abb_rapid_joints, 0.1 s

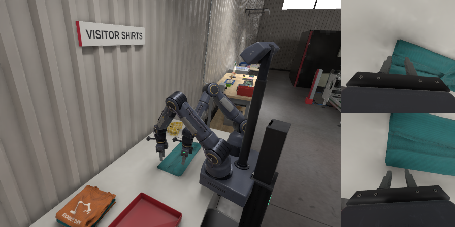R joints -43 59 10 106 -44 35 64, 316 120 104, 8 4 -100, 42 -91 0, 36. L joints -4 44 -4 102 -23 41 44, 454 185 103, -8 -4 -100, 42 -91 0, 36. Torso joints 590. Base. Camera -229 1007 889, 56 -73 -39, -78 -62 4
T_ROB_R: MoveAbsJ [-42.8,58.6,9.9,105.9,-44.4,35.1,64.1], vmax, fine, tool0;
T_ROB_R: g_MoveTo 36.2;
T_ROB_L: MoveAbsJ [-3.7,44.2,-4.5,102.0,-22.9,40.9,44.5], vmax, fine, tool0;
T_ROB_L: g_MoveTo 36.1;
Set_torso [589.9];
Set_base [0.0,0.0,0.0];

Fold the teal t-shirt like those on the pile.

T_ROB_R: MoveAbsJ [-42.7,58.6,9.9,105.8,-44.4,35.2,64.0], vmax, fine, tool0;
T_ROB_L: MoveAbsJ [-3.7,44.3,-4.5,101.8,-22.9,40.9,44.4], vmax, fine, tool0;
Set_base [-9.2,52.8,-6.0];
